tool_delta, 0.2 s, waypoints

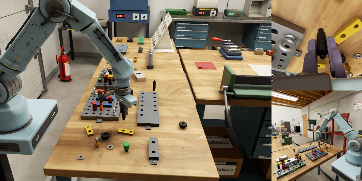R -46 542 876, 0 100 1, 61 0 -79, 15. Base. Camera 600, 1 45 89, 100 -2 0

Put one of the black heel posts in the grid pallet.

R490479465500500495495 B500500500
